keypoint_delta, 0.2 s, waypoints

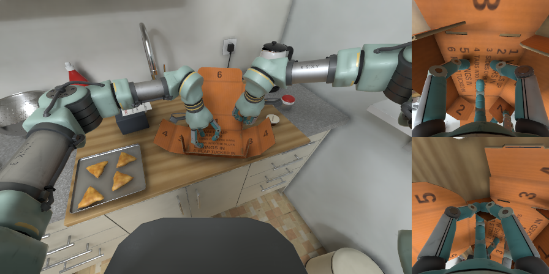R 148 430 497, 1 93 36, -53 31 -79, 0, tips 0 -7 146, 5 3 146, -9 4 146. L -1 474 433, 22 98 -1, -44 11 89, 44, tips 0 29 146, 27 -15 146, -26 -15 147. Base. Head 0 47. Camera 527, 0 73 68, 100 0 0

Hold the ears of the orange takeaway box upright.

R495520454507473542502484538t500513492i483490487m518490488 L498511501497501508505498492t500509502i506499502m500500499 B500500500 E499500
